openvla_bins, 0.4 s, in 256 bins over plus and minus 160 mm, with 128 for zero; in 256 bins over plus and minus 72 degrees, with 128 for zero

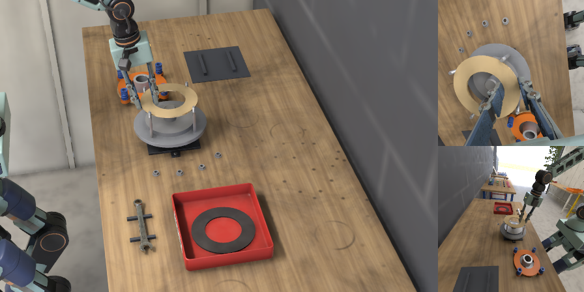R -190 -124 1896, 17 74 65, -97 26 -4, 32. Base. Camera 1231, -1 -78 -63

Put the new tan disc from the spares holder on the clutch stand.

128 150 146 128 128 128 38 128 128 128
